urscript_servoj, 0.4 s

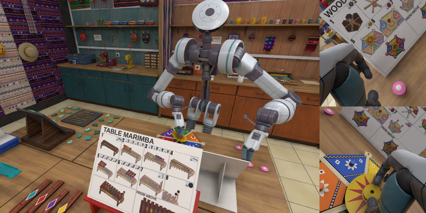R joints 28 29 -58 126 16 -75 28, 419 63 855, 0 0 -100, 76 65 0, 17, tips 24 31 134, 26 82 135, 9 55 79. L joints -25 49 26 125 46 -61 13, 421 505 912, 0 1 -100, -100 0 0, 16, tips 24 -32 133, 26 -83 136, 8 -54 93. Torso joints 559. Base. Camera 1234 590 1536, -68 -60 -43, -66 75 1
servoj([0.4842, 0.5134, -1.0079, 2.2057, 0.2761, -1.3114, 0.4835]) # right
rq_move(219) # right
set_thumb([0.024, 0.031, 0.134]) # right
set_index([0.026, 0.082, 0.135]) # right
set_middle([0.009, 0.055, 0.079]) # right
servoj([-0.4375, 0.8478, 0.4520, 2.1840, 0.7955, -1.0695, 0.2259]) # left
rq_move(221) # left
set_thumb([0.024, -0.032, 0.133]) # left
set_index([0.026, -0.083, 0.136]) # left
set_middle([0.008, -0.054, 0.093]) # left
set_torso([0.559])
set_base([0.000, 0.000, 0.0000])

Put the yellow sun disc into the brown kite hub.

servoj([0.4818, 0.5321, -0.9705, 2.1867, 0.3966, -1.2599, 0.4747]) # right
rq_move(252) # right
set_thumb([0.025, 0.039, 0.131]) # right
set_index([0.028, 0.074, 0.132]) # right
set_middle([0.009, 0.055, 0.080]) # right
servoj([-0.4368, 0.8477, 0.4511, 2.1840, 0.7947, -1.0701, 0.2268]) # left
set_middle([0.009, -0.055, 0.093]) # left
